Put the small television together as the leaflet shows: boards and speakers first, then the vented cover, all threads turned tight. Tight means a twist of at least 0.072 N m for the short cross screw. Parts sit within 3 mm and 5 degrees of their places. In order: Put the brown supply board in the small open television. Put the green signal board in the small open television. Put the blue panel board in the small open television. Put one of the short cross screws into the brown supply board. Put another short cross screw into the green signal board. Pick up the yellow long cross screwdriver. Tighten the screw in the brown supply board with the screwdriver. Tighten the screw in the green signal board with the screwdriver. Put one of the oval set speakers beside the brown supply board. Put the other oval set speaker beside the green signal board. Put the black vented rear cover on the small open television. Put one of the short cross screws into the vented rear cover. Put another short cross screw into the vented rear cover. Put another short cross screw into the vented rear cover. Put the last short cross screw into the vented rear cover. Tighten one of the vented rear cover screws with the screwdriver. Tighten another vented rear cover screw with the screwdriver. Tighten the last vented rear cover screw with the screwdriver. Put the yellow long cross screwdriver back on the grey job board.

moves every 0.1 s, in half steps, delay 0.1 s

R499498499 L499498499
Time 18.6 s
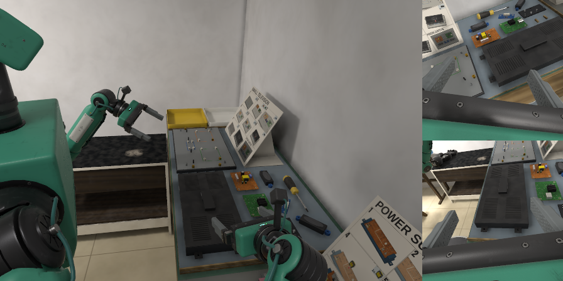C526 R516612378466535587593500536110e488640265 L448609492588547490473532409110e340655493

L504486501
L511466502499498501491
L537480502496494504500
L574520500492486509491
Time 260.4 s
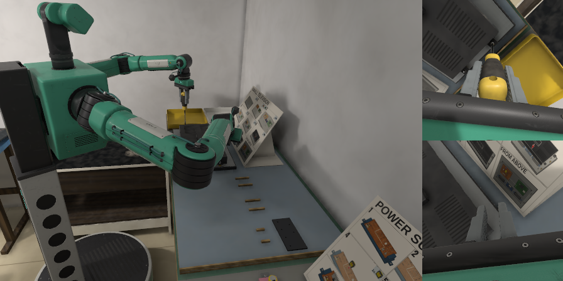C526 R524640527524571567594500466018e488592400 L463625614500600500438500579033e376581645

L496488502501524501500
L497486500501472501500
L499492499501434499500e506492497
L499496499501404499500e506494497
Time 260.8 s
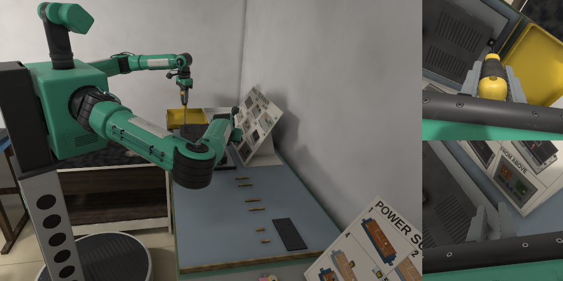C526 R524640527524571567594500466018e488592400 L463623614499600500444499583033e376580645

L499498499499386499500
L499496499499378499500
L500498500499376499500
L500498500500376500500
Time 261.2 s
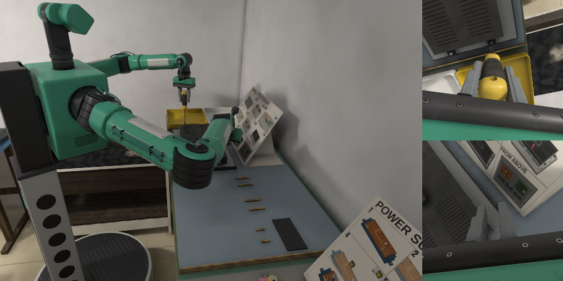C526 R524640527524571567594500466018e488592400 L463623614499600500401499516033e376580644

L500498500500376500500
L499496501500376500500
L500498503500376500500
L500498503500376500500e501494499
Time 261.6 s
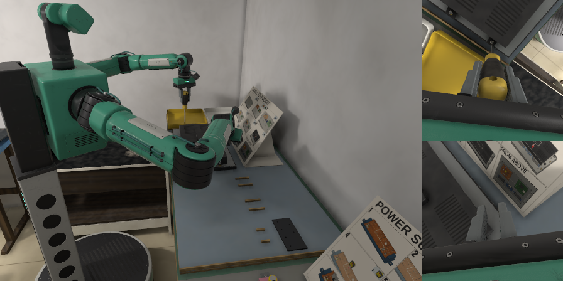C526 R524640527524571567594500466018e488592400 L464623614499600499426499433033e377580644

L499498501501376499500
L497496503501376499500
L496498504499376499500
L496498504499376499500
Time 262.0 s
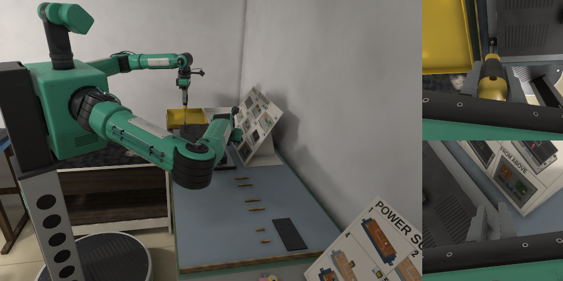C526 R524640526524571567594500466018e488592400 L464623615500600500506500400033e376579644

L494498503500376500500
L496498502500376500500
L496498502500376500500
L494498500500376500500
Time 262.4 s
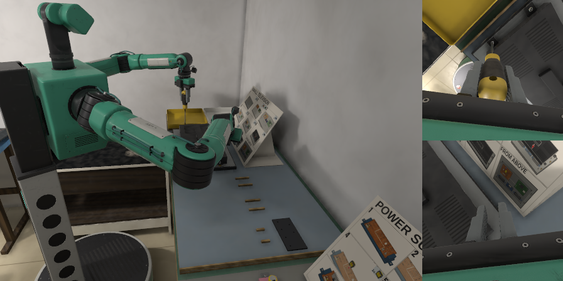C526 R524640527524571567594500466018e488592400 L464623615501600500582499442033e376579645

L493498502500376500500
L493498502500374500500
L494498500500382500500
L496498499500426500500
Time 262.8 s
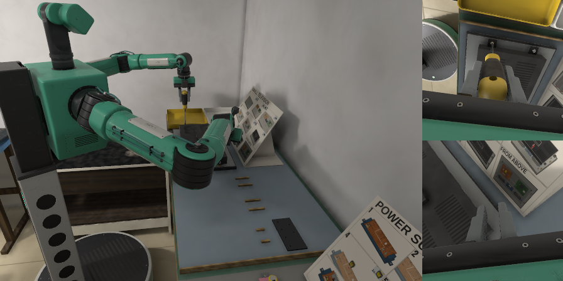C526 R524640527524571567594500466018e488592400 L463623616500600501596499528033e375579645

L496498499500472500500
hold
hold
L497496497499500499500
L497498497
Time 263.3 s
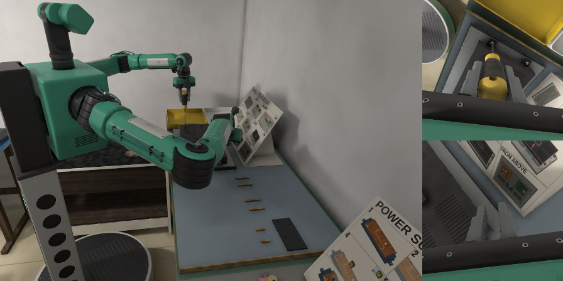C526 R524640527524571567594500466018e488592400 L463623615500600501588500548033e376579645

L497506497
L497514500500506500500
L497510500500532500500
L497502500500566500500
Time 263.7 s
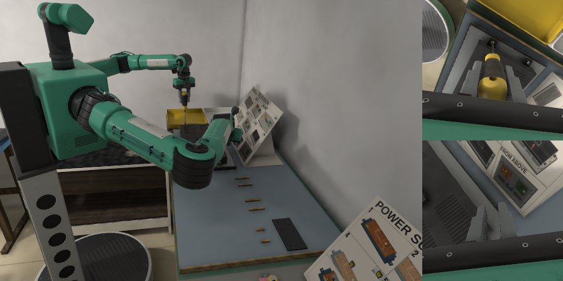C526 R524640527524571567594500466018e488592400 L463625615500600500588500547033e375580645

L497502500500596500500
L500502500500614500500e506496497
L499502499500622500500
L499502499500626500500
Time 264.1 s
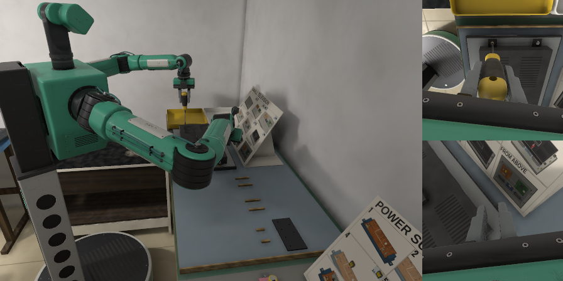C526 R524640527524571567594500466018e488592400 L463625615501600500599499488033e376579645

L496502499500626500500
L496502499499626501500
L496502499499626501500
L496504499500626503500
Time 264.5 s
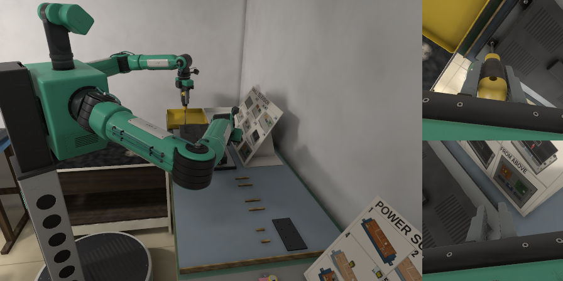C526 R524640527524571567594500466018e488592400 L464625615501600500552499415033e376579645

L494504497500626503500
L493504499500624503500
L493504499500624503500
L494504500500626503500
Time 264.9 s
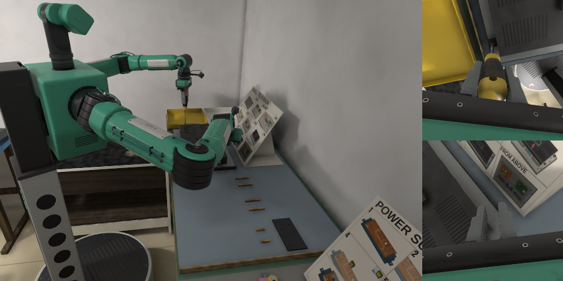C526 R524640526524571567594500466018e488592400 L464625614501600500466500406033e376580645

L494504500500626503500
L493504502500624503500
L493504502501624501500
L493504502501626501500
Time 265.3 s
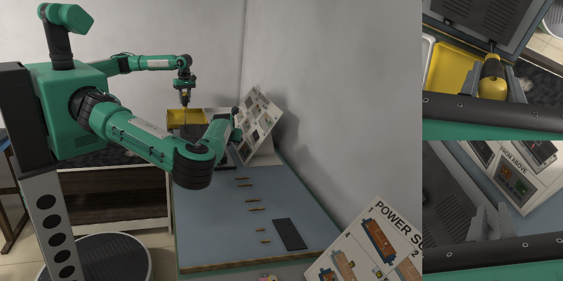C526 R524640526524571567594500466018e488592400 L464625614500600499405500468033e376580645

L493504502501626501500e506494497
Re503500506 L494504503501626501500
L494504503501624501500
L494502503501616501500
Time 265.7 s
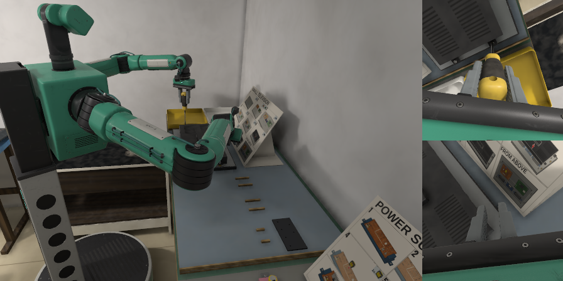C526 R524640526524571567594500466018e488592400 L463625614500600499416501554033e376579645

L494496503501574501500
L496488502501526501500
L496488502501474501500
L496492499501434501500
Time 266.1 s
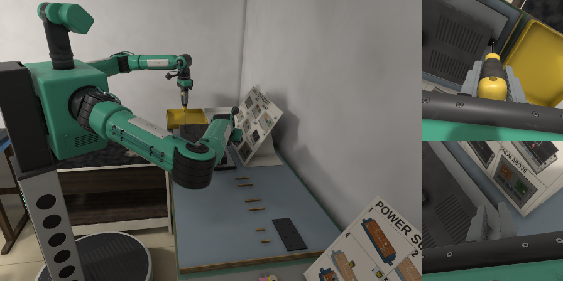C526 R524640527524571567594500466018e488592400 L463624614500600499456500590033e376579645

L497496497500404500500
L499498499500386500500
L499498501500378500500
L497498500500376500500
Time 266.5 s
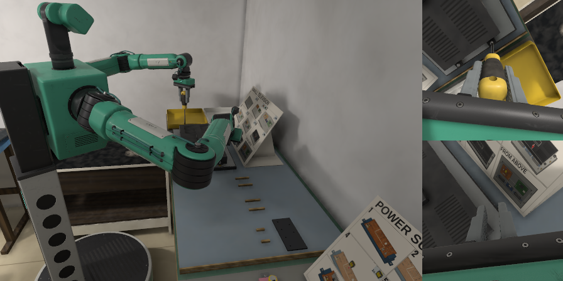C526 R524640527524571567594500466018e488592400 L463623614499600500412499548033e376578645

L497498500501376499500
L499498499501376499500
L499498501499376499500
L499498501499376499500
